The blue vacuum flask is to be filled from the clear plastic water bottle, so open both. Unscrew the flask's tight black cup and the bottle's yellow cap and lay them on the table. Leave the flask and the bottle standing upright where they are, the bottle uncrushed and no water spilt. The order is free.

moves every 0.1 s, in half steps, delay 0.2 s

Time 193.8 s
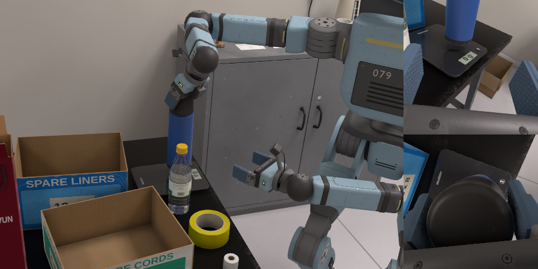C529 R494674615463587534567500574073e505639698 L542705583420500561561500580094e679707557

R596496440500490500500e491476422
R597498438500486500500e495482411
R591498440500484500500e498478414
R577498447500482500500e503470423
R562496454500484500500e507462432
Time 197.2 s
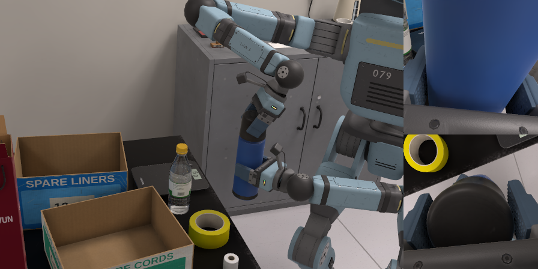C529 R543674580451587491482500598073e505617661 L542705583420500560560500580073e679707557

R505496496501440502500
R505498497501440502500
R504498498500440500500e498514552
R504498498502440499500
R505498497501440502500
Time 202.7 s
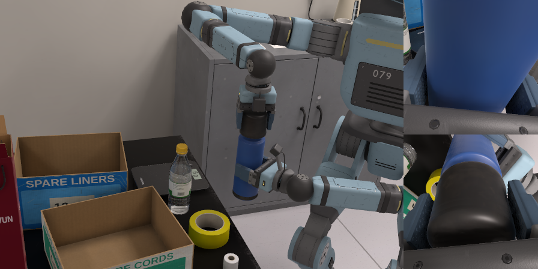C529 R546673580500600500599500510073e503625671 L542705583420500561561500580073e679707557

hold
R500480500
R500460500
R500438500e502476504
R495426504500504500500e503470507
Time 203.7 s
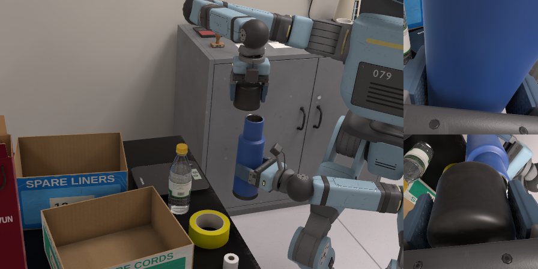C529 R538654588500600500600500499073e503621678 L542705583421500561561500579073e679707557

R425566579500530500500
R430570576501530502500
R433574577501530502500
R436576573500530500500
R436578573500530500500
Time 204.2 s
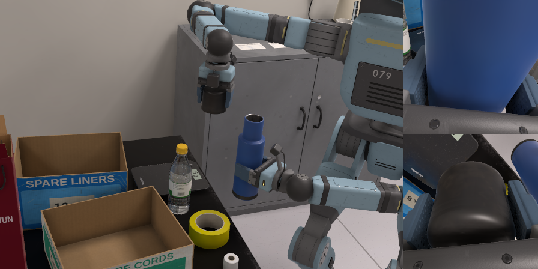C529 R517672609500600500595500470073e507633706 L542705583421500561561500579073e679707557

R438580574500532500500
R440582573500532500500
R441584571501532502500e530518552 Le498500501
R443586570501534502500
R446590568500536500500
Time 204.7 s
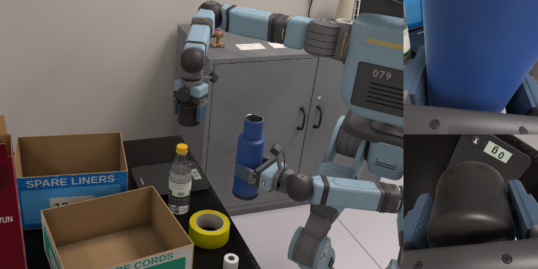C529 R500694630501600500582500443073e515639727 L542705583421500561561500579073e679707557

R450594566500538500500
R457594558501542502500
R465592548501540502500e504504503
R478582528500532500500
R490568511498520501500
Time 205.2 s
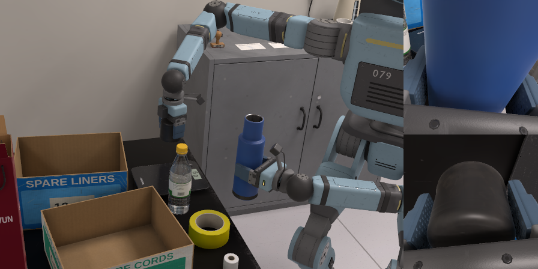C529 R485723649500600501553500415073e521641735 L542705583421500561561500579073e679707557

R497550504501510502500
R501536502
R502522499
R501514502500500500519
R500506500
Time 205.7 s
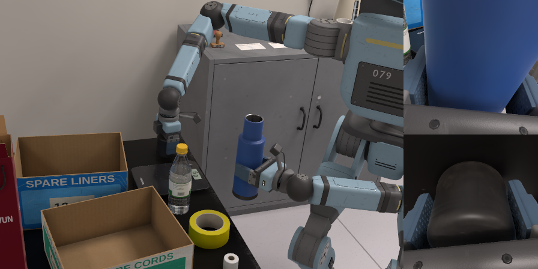C529 R484735650500600501544501410073e518640731 L542705583421500561561500579073e679707557

hold
hold
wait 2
R500478500
R500456500498502501493
R502434499497510499500
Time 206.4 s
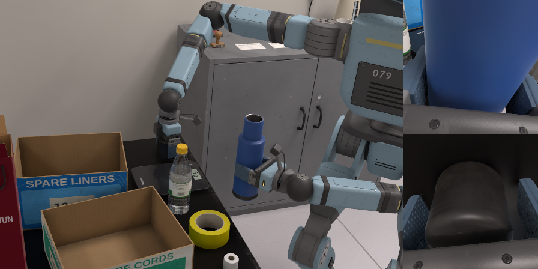C529 R484736650500600501544501410092e518640731 L542705583421500561561500579073e679707557

R503416492498524496500e520510528
R504410471499556494500
R506412448498586492500
R514414429499600494500
R521412414500600496500
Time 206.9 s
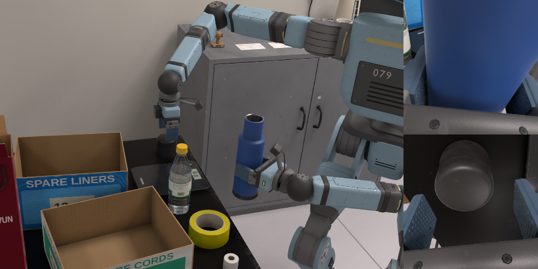C529 R484718647502600499523498403085e521641735 L542705583421500561561500579073e679707557

R529414408502600495500
R536418409503598496500
R543420410503596501500
R550422411504596503500
R558424414502596504500
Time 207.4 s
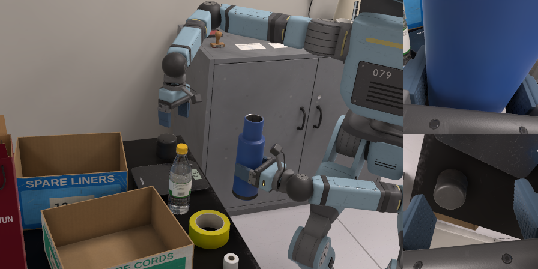C529 R490694625504600496435500424085e513638723 L542705583421500561561500579073e679707557

R565426418501596506500
R570428424500594509500e479464419
R576430428499594512500
R582432431497596517500
R587440436495598518500
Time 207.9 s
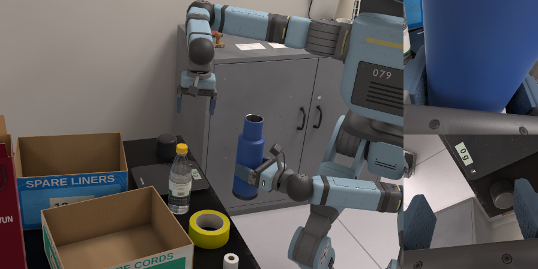C529 R507674602495600498400496505085e506631702 L542705583421500561561500579073e679707557

R590446443491598522500e496452400
R592452451488596526500e504446398
R592464460484596528500e511446399
R587482469480594532500e520444399
R566512481475592536500e526442412
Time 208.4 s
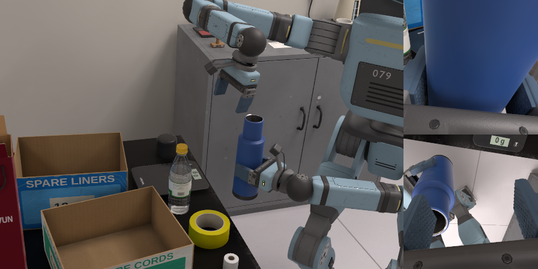C529 R531657585476597505445483582085e504618675 L542705583421500561561500579073e679707557

R540540492473588540500e528442429
R513554500479564530500e519472451
R495556503489532514500e505502478
R487558506
R487554506498502501500
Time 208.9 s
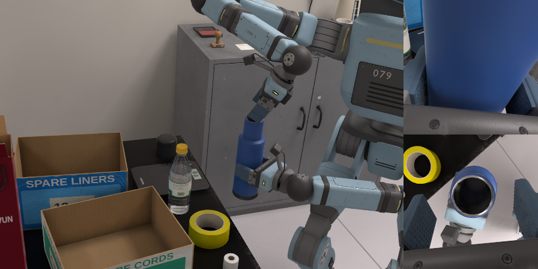C529 R546662580453587514525498597085e509605653 L542705583421500561561500579073e679707557

R491542504
R495530503500500500460
R498518501499498498460
R498506501499498498460
R500500500500500500460
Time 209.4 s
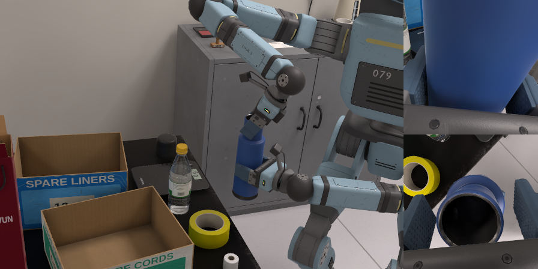C529 R543676581452586515529500596083e508611653 L542705583421500561561500579073e679707557

R500498500500500500490
R500498500500500500490
R500498500500500500490
hold
hold
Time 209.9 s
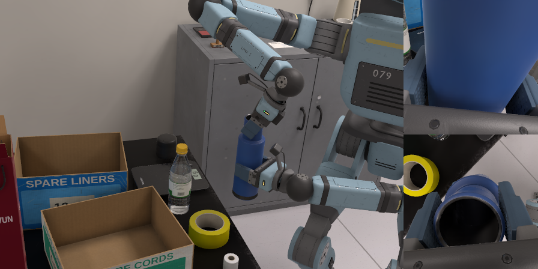C529 R543676581452587514529500596056e508611653 L542705583421500561561500579073e679707557

hold
hold
L500500500500500500520
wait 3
R497498504500502500500
R486498511500508500500
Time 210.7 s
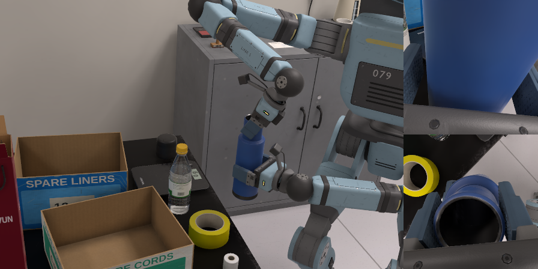C529 R543676581452587514529500596056e508611653 L542705583421500561561500579093e679707557

R473498522500514500500e495500527
R458498533500518500500
R447496541500522500500
R436498551500524500500
R425498556500526500500e490518580
